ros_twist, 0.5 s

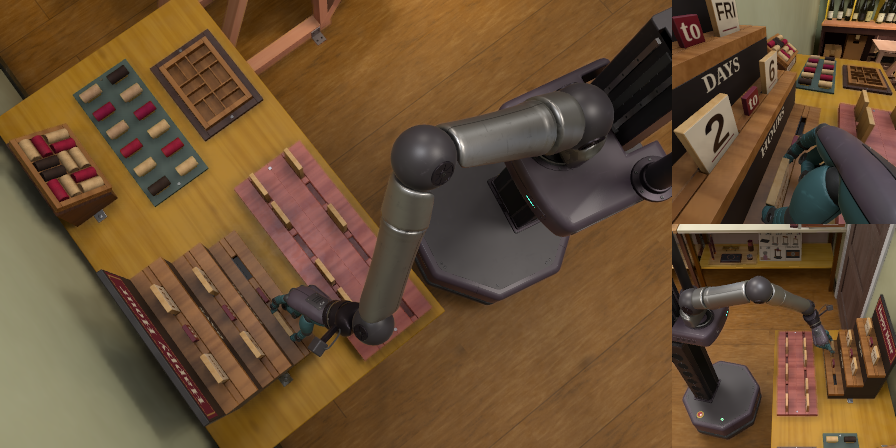R 692 84 82, 56 12 -82, 21 -98 0, 35, tips 15 12 124, 14 80 125, 6 45 63, -10 42 56, -22 42 51. Base. Camera 626 193 1465, -8 -18 -98, -90 43 0

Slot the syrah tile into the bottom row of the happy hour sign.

twist: {linear: {x: -0.013, y: -0.002, z: 0.019}, angular: {x: 0.00, y: 0.00, z: 0.00}}
gripper: {position: 0.040}
thumb: {thumb_x: -0.002, thumb_y: -0.047, thumb_z: 0.006}
index: {index_x: -0.003, index_y: 0.045, index_z: 0.006}
middle: {middle_x: 0.000, middle_y: 0.000, middle_z: 0.000}
ring: {ring_x: 0.000, ring_y: 0.000, ring_z: 0.000}
little: {little_x: 0.000, little_y: 0.000, little_z: 0.000}
cmd_vel: {linear: {x: 0.000, y: 0.000}, angular: {z: 0.000}}
